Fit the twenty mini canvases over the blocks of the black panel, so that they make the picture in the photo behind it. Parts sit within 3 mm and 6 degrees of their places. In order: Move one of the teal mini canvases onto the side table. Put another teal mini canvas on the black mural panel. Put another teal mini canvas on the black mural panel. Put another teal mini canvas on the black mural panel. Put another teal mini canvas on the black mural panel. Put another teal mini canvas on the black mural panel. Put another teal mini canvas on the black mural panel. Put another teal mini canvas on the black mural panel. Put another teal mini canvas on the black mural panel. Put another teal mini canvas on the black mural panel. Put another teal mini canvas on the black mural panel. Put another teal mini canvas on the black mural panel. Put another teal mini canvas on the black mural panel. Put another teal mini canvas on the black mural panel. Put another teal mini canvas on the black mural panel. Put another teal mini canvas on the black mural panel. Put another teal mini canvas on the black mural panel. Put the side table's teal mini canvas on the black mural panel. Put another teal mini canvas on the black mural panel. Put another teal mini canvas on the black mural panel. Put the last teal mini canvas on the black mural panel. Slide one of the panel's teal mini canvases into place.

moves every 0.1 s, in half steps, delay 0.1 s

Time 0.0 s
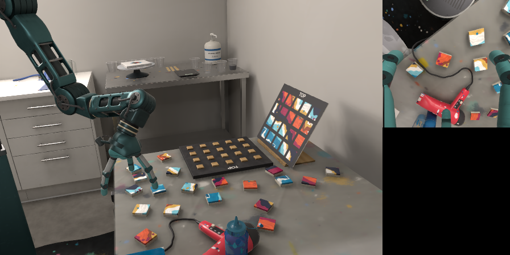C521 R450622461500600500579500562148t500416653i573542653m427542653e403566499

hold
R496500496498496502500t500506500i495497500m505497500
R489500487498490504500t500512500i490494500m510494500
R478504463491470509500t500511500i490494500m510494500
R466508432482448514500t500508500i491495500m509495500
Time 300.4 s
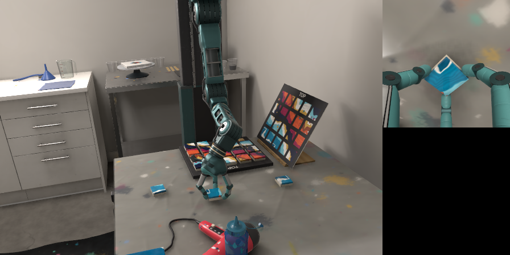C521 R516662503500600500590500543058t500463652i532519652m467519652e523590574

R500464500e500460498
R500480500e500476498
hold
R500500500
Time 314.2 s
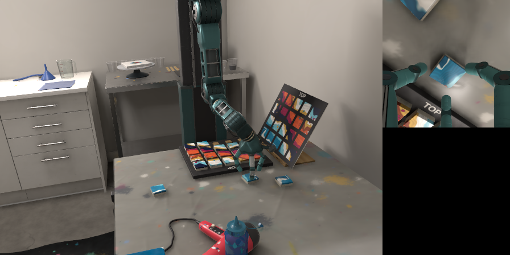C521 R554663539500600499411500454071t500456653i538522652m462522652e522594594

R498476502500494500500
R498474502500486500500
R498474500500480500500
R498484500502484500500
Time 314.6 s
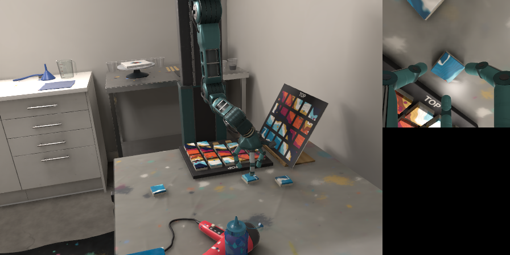C521 R554658539500600499413500450071t500456653i538522652m462522652e522594594

R498494500
hold
R500500500500500500500
R500504500
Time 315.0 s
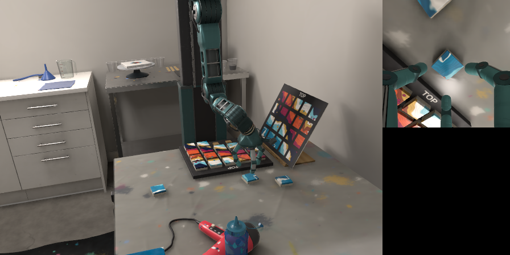C521 R553656539500600500417500444071t500456653i538522652m462522652e522593593

R496522499500498500500
R492542499500496500500
R493552497
R496548497
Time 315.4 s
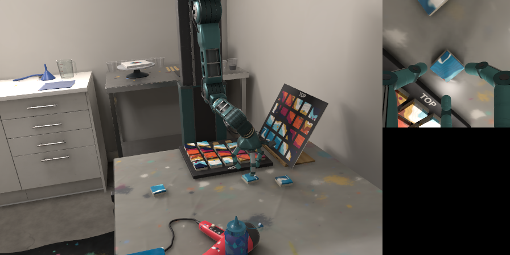C521 R553661539500600500418500443071t500456653i538522652m462522652e522593592

R500536500
R500524502
R500512500
R500504500
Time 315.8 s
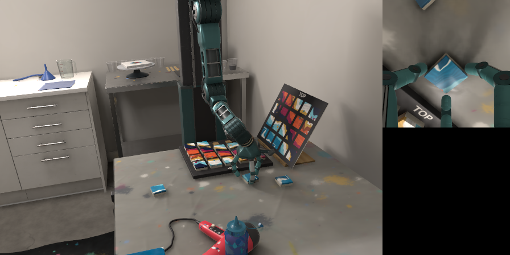C521 R552669539500600500418500442071t500456653i538522652m462522652e522593590

hold
hold
R500498500t500505500i496498501m504498501
hold
R500498500t500505500i496498500m504498500
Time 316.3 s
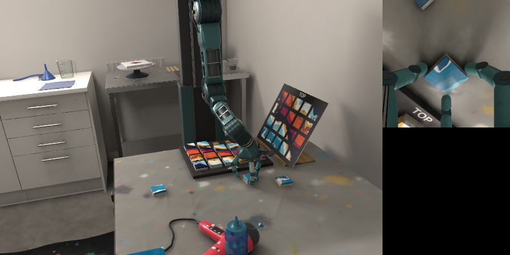C521 R552669539500600500418500442069t500457653i537521652m463522652e522593590

Rt500505500i495497500m505497500
Rt500503499i496498499m504498499
R500498500t500506498i492495498m508495498
R500486500t500506498i491495497m509495497
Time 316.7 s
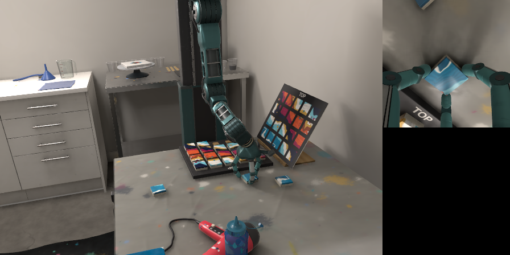C521 R552669539500600500418500442060t500462653i533519653m467519653e522593590

R500470500
R502452500
R505440505500496500500i493496498
R520444522500486500500
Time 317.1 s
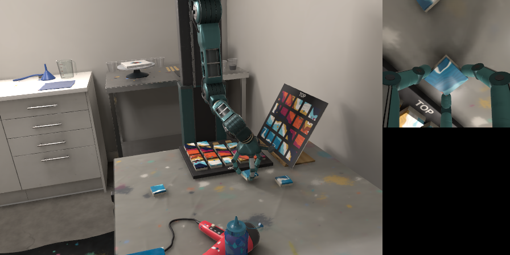C521 R552663539500600500418500442058t500463652i532518652m467519652e522593592

R534456545500474502500
R546476578500460502500
R549490605498448502500
R540498624498444500500
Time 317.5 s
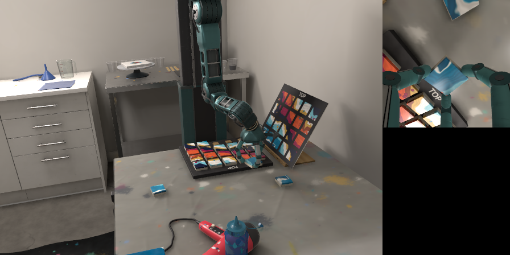C521 R558654547499600499429499429058t500463652i532519652m467519652e522594597

R522498630498444498500
R501498633496446497500
R483498633496446497500
R465498630498446498500
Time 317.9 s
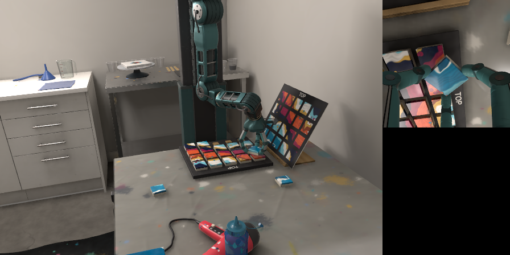C521 R564653574500600496462496407058t500463652i532519652m467519652e514594610

R450500625502446498500
R432502613506446503500
R418502603505444505500
R402502589506446503500i492495498
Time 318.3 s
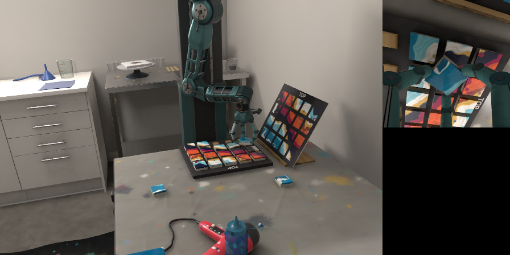C521 R554653599502600496500496400057t500464652i532519652m467519652e497590618

R393500573506448503500
R393500549504454503500
R405500527502462500500
R437500511502474500500
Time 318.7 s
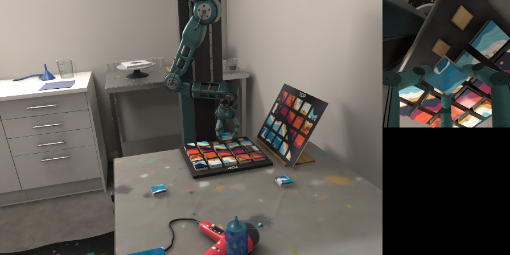C521 R533653614500600499536499407057t500464652i532519652m467519652e477582616

R467500502502486500500
R490500498
hold
R500500498500500502500
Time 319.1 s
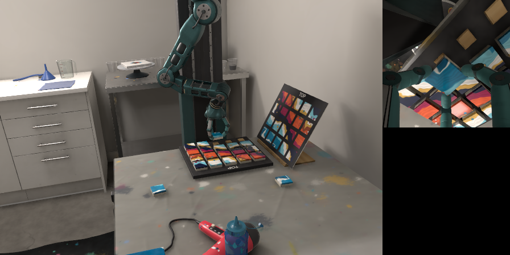C521 R524653616501600500548499412057t500464652i532519652m467519652e471578620

hold
hold
R498514502502508498500
R498530502503514496500
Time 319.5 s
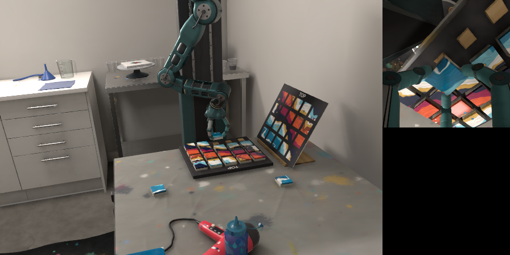C521 R524653615500600500548500412057t500464652i532519652m467519652e472578620

R498538502503512496500
R500536502
R500530500i491496498m509495498
R500524498i491497498
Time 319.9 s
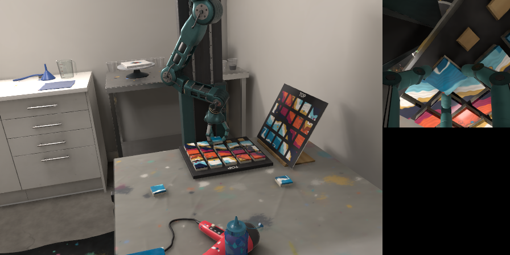C521 R524660616502600501542500409057t500464652i532519652m467519652e475579627

R502518498i491497498
R502512500i491497498
Rt500502500i491497498m509496498
Ri491497498m508496498
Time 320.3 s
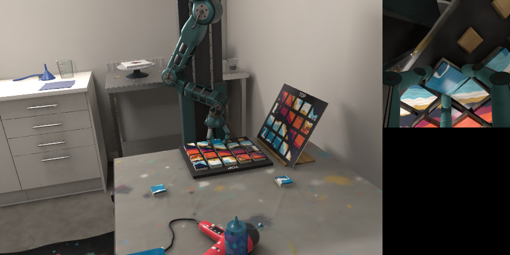C521 R524664616503600501542500409056t500466651i532519652m468519652e476580626

Ri491497498m508497498
Ri491497498m508497498
Rt500501500i493498499m506498499
Ri497499500m502499500
R498500502t500499500i501500500m499500500
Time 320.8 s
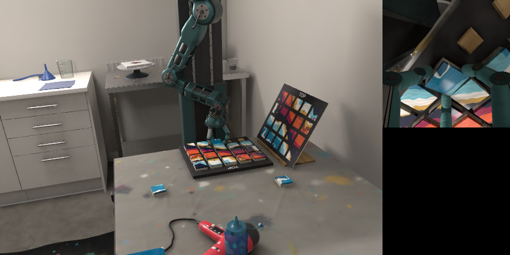C521 R524664616503600501542500409056t500466652i533519652m468518652e476580626

Rm499501500
R498500500t500498500i501501500m498501500
R498498500t500497500i501501500m497502500
R500496500t500493500i504502499m493504500
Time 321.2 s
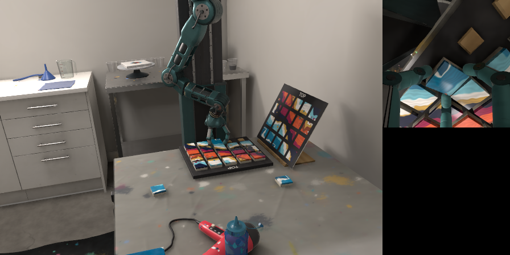C521 R524664616502600501542500409058t500465652i535520652m468518652e476580626

R500490500i504502500m492505501
R500480500t500495501m492505501
R498466500i500500501m493504501
R502456500500502500500i499500500
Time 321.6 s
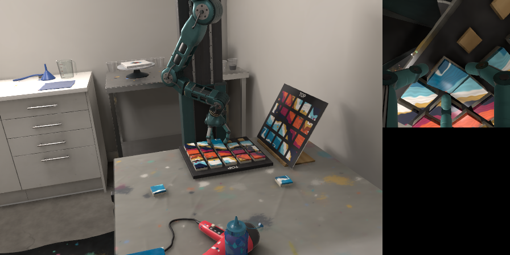C521 R524662616502600501542500409070t500458652i539522652m463521652e475579626

R514460503498508500500m501500500
R529470506498514500500m503498500
R558484495498526500500
R583494479496538499500
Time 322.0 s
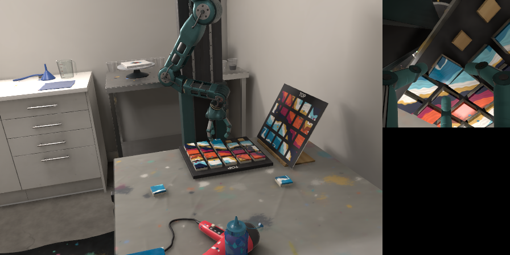C521 R526654616502600500537499407073t500456653i538522652m460523653e472578622

R600502454496548501500
R601502429496552501500
R591502405496554499500
R576502390496554499500
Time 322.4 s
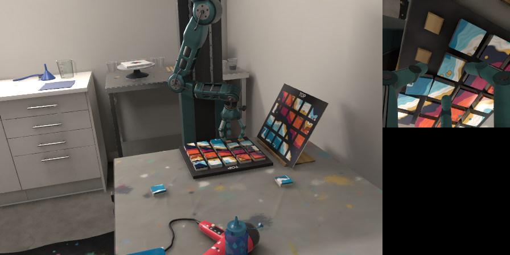C521 R545653607501600497506497400071t500456653i538522652m461522653e486586620

R558502377496556501500
R541502371496556501500
R523502368496556501500
R507502367496556501500
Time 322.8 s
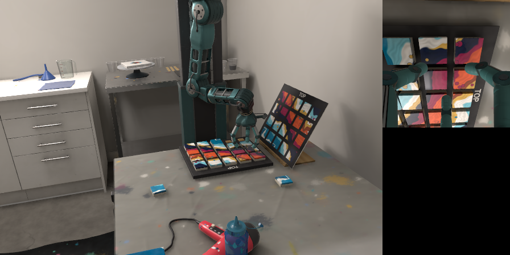C521 R558654583499600495467495406071t500456653i538522652m461522653e507593617

R488502368496558501500
R474502369496558501500
R459502372496560501500
R446502378496560501500
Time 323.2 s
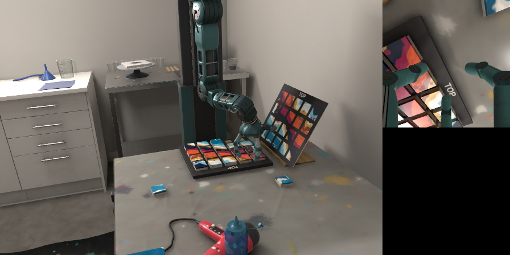C521 R556654556496600494432493427071t500456653i538522652m461522653e518594606

R428502385498560502500
R416502395498560502500
R404502407498560500500
R396504417498560500500
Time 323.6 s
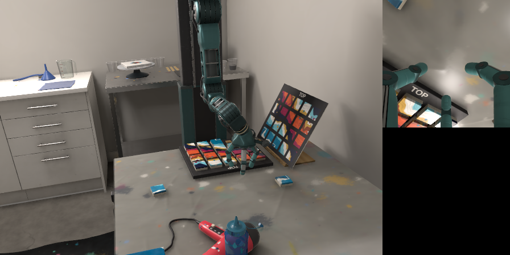C521 R545654534494600496410492457071t500456653i538522652m461522653e521593593

R387504430498560500500
R379502441498560500500
R374502458498560498500
R369502471498560498500
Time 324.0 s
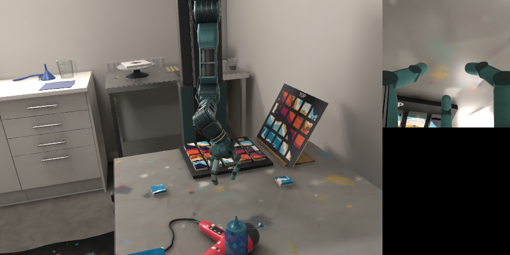C521 R519655516493600499400493504071t500456653i538522652m461522653e515592583

R368504485498560498500
R366502497498560498500
R367502514498560498500
R370502529498558498500
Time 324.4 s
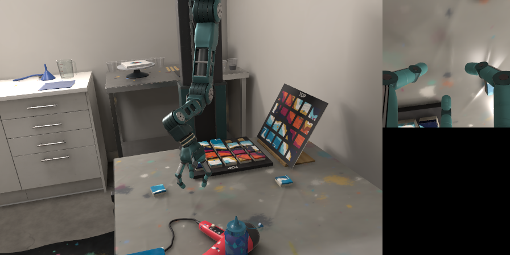C521 R492656512496600500411496546071t500456653i538522652m461522653e507590579

R383504539498554498500
R400502544498548498500
R434502536498534498500
R467502524500520500500
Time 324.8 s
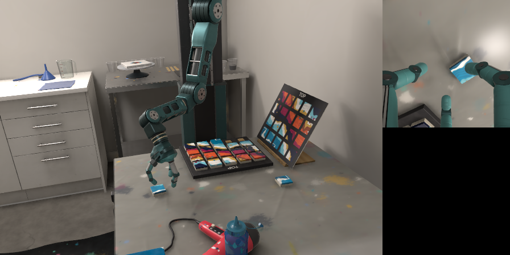C521 R467656519500600500436500577071t500456653i538522652m461522653e499589582

R490502510
R497500504
hold
hold
